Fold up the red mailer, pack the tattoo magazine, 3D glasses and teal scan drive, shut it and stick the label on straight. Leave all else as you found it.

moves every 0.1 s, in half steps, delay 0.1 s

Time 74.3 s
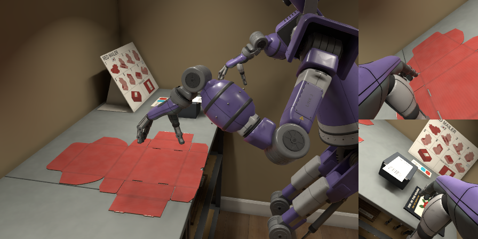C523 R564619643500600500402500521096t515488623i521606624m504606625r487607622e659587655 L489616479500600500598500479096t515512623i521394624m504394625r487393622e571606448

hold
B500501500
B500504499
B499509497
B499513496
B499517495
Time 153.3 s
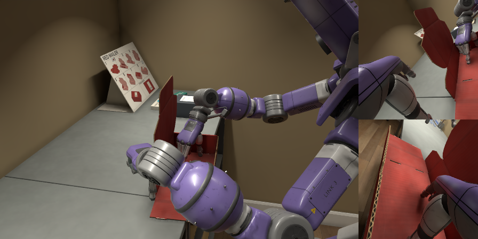C523 R511650508499600500440499420072t515487623i515605624m506543575r490540566e591620553 L480621433484591539536542417063t536500625i517387621m506457585r490461571e555627388

Lt518414455i508476481m499398512r493406531
Lt484433461i505485485m501422486r494405499
Lm501465481
Lt489490495i501497497m500491492r500489492
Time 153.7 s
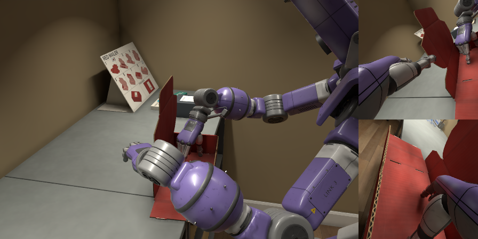C523 R511650508499600500441499420072t515487623i515606624m506543575r490540566e591620553 L480621433484591539536542417031t566404578i526361602m504355610r483365607e555627388

Lt498503505i502505505m500514510r501507506
Rt500504501 Lt494511513i502515512m500572517r503550519
Lt485516515i502525517m501604482r506592494
Lt476517511i502516511m501580445r506586454
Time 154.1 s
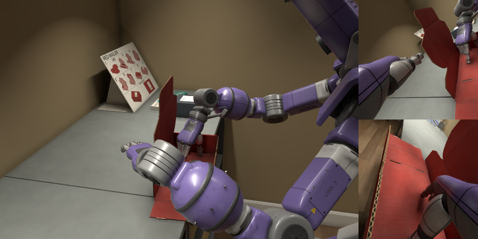C523 R511650508499600500441499420072t515487623i515606624m506543575r490540566e591620553 L480620433484591539536542417004t555406586i528371611m504403626r485396620e555627388

Lt482512505i501510505m501533448r503545442
Lt490507502i500508504r501509465
Lt497503501m500500493
Rt501504500 Lt499502501m500499495r500499494
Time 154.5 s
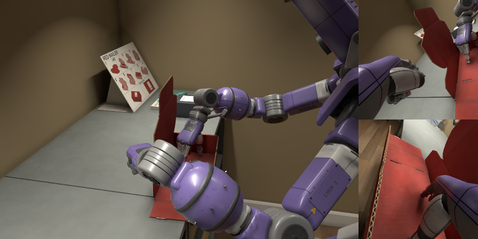C523 R511650508499600500441499420072t515487623i515606624m506543575r490540566e591620553 L480620433484591539536542417000t533420594i529388620m505461569r490463563e555627388

R500510500 L495520504500504500500t500501500m500499496r500499496
R500514500t501505501 L490562516500512500500
R500516500 L485594525500520500500
L485606529500522500500
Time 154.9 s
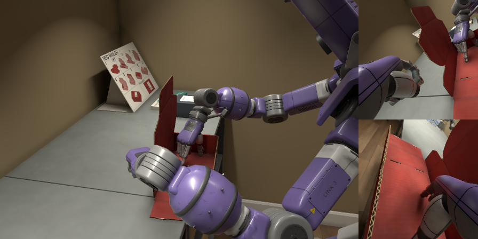C523 R511651508499600500441500420073t515487622i515606624m506543575r490540566e591620553 L479629435486591540531542415000t533422594i529390622m505460564r490463559e554629391

L488598532498520501500
L496584539498514501500
L509566538500512500500
L526544523500510500500
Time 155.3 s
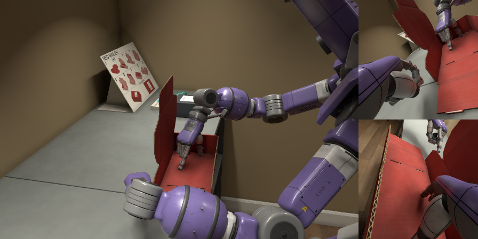C523 R511651508499600501441500420073t515487622i515606624m506543575r490540566e591620553 L478649443492591541519542411000t533422594i529390622m505460564r490463559e554632397

Ri500499500 L543522507500510500500
L561510503500510500500
L568502509i500499499
Rt500505501 L566500525500498500500i501499499
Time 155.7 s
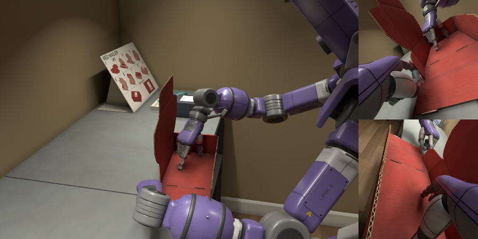C523 R511651508499600501441500420073t515487622i515606623m506543575r490540566e590620553 L488653445494591542513542410000t533422594i528390622m505460564r490463559e562638394

Ri500498501 L559500541500492500500i501500500
L549500555499486498500i502500500
Rt500505501 L536500565501482497500e541534523
L522502571502476499500e535534534
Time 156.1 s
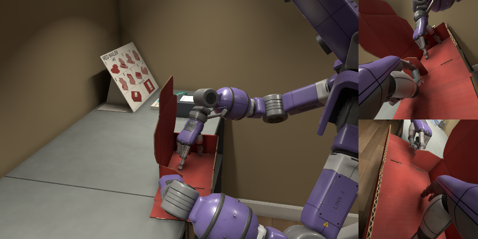C523 R511651508499600501441500420072t515487622i515606623m506543575r490540566e590620553 L500653454491591541520542411000t533422594i528390622m505460564r490463559e573645396

R500516500 L508502571500470500500e529530540
Rt500505501 L494502564500466500500
Ri500497501 L485502553500464500500
L480502542500466500500
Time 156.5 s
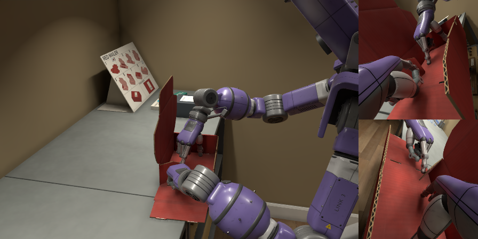C523 R511651508499600501441500420072t515487622i515606624m506543575r490540566e590620553 L501653468482591538540542418000t533422594i530391621m505460564r490463559e578651404

L482500528501474502500
Rt500506501 L489500514501486502500
Li499499499
Rt500505501
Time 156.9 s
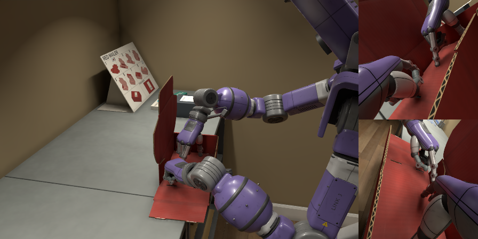C523 R511651508499600501440500420072t515487622i515606624m506543575r490540566e590620553 L498653473476591535552542426000t533422594i530391622m505460564r490463559e579653409

L500502491500506500500
L506502475500520500500i498499500
Ri501496501 L513502461499534498500i499499500
L515500451499538498500i499500500
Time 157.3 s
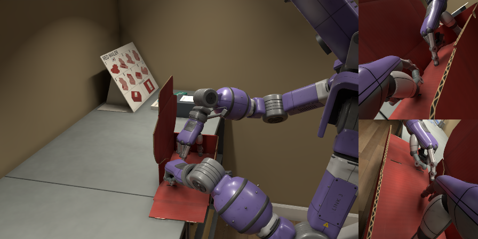C523 R511651508499600501440500420072t515487622i515606624m506543575r490540566e590620553 L499653470479591537544542421000t533422594i529390621m505460564r490463559e577650403

Ri501495501 L510498436500534500500i499500500e486478456
Ri501494502 L505498414502526499500
Ri501493502 L502492398502516499500i501500500
Ri501491503 L501482392
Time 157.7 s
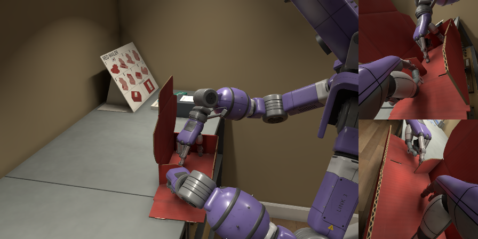C523 R511651508499600501440500420073t515487622i515606623m506543575r490540566e590620553 L502652454488590541526543413000t533422594i528390621m505460564r490463559e576645392

Ri501490503 L516478400499500498500
Ri501489503 L542482415499496498500
Rt499506501i501488503 L570492433499494498500e574506470
Ri501487503 L591502450e595514483
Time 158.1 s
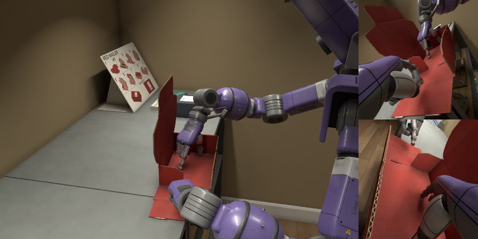C523 R511650508499600500440499420072t515486622i515604624m506543575r490540566e591620553 L508648434487590541527543414000t533422594i529390621m505460564r490463559e586643383

L597512471499496498500e601516496
L591516496e595516505
L574520523
L547522551499500498500
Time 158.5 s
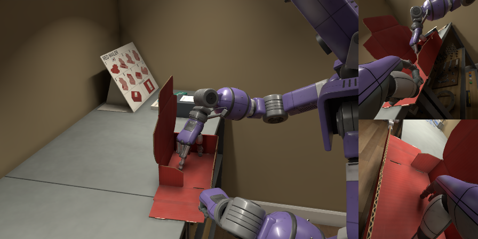C523 R511650508498600500440499420071t515487622i515602624m506543575r490540566e591620553 L528650430486591540529542414000t533422594i529390621m505460564r490463559e606647384

L521518552
L508510532
hold
hold
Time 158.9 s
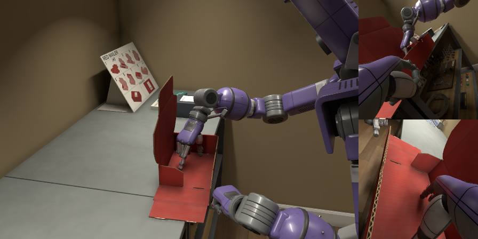C523 R511650508498600500440499420071t515487622i515602625m506543575r490540566e591620553 L532653438486591540530542414000t533422594i529390621m505460564r490463559e609648387

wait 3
L498502501
hold
hold
L497502499
hold
hold
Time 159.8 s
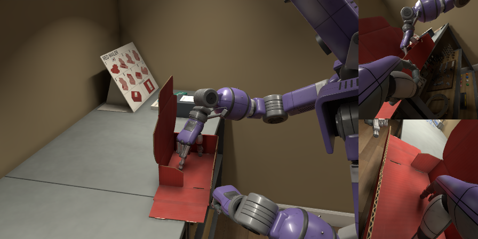C523 R511650508498600500440499420071t515487622i515602625m506543575r490540566e591620553 L532653438487591540530542414000t533422594i529390621m505460564r490463559e609648387

hold
L467500500500504500500
L436498500500510500500
L426498512500512500500
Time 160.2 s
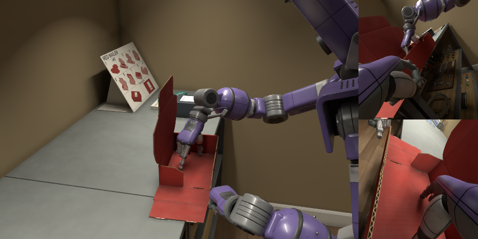C523 R511650508498600500440499420070t515487622i515601625m506543575r490540566e591620553 L526653438488591540527542413000t533422594i529390621m505460564r490463559e601648386

L432498524500512500500e417494511
L439498539500514500500i499500501
Rt500505501 L449498552500516500500
Ri501490502 L462500561498520501500
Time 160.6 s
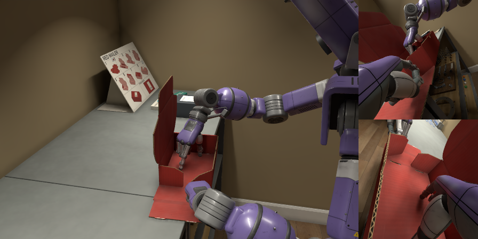C523 R511650508498600500440498420070t515487622i515601625m506543575r490540566e591620553 L513652446493591542517542411000t533422594i529391622m505460564r490463559e583646389

L473500567499524503500i499498499
L488500569501528502500i499498499
L502500567502532499500
L516502559500534500500
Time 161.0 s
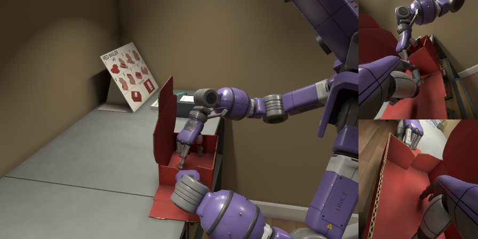C523 R511650508498600499440498420070t515487622i515601625m506543575r490540566e591620553 L511652460502591542497542409000t533422594i528391622m505460564r490463559e570644396

L524502548500534500500
L527502536500532500500
L527502525500530500500i501499499
L518502511500518500500
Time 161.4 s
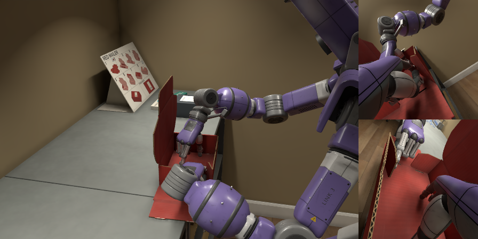C523 R511650508498600499440498420070t515487622i516601625m506543575r490540566e591620553 L517653468511591540476542413000t533422594i528390621m505460564r490463559e565643400

Li502499499
hold
L499502498500498500500
L487500486500486500500i504499500
L474500472500470500500i504500500
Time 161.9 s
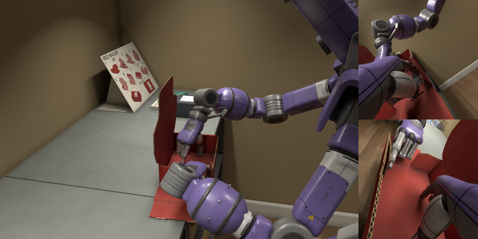C523 R511650508498600499441498420070t515487622i516601625m506543575r490540566e591620553 L517653468511591541476542413000t533422594i527390621m505460564r490463559e565643400

L469500461500462500500i503500500
L472498453500462500500e536510477
L480496437500462500500
L491494423500462500500i498500500
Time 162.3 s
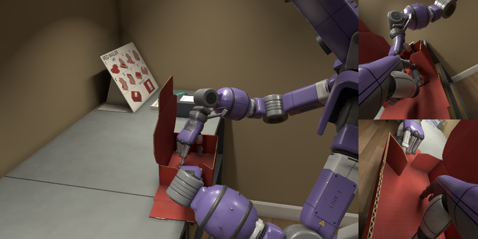C523 R511650508498600499441498420070t515487622i516601625m506543575r490540566e591620553 L511652459500591542500542409000t533422594i531390621m505460564r490463559e573645394

L512478415503464501500
L532462417505464502500
Ri500491502 L546452422507464501500e590510472
L556452426510466502500e595512487
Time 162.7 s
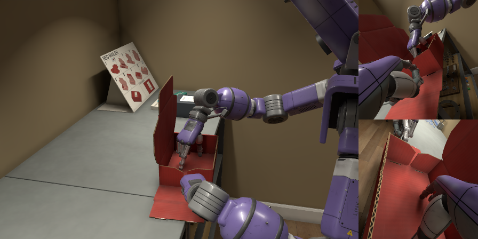C523 R511650508498600499441498420069t515487622i516601625m506543575r490540566e591620553 L515646441487589543524545414000t533422594i529390621m505460564r490463559e590646385

L560470433513468505500
L560490439517468508500
L561506446519470509500
L559512451518472510500e616508548
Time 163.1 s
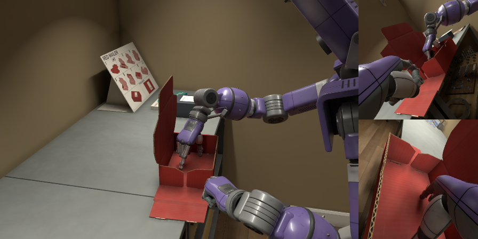C523 R511650508498600499441498420069t515487622i515601625m506543575r490540566e591620553 L527640427472583547542555428000t533422594i529390621m505460564r490463559e615649390

L536510473511482506500e572500529
L511506491
hold
L498502501
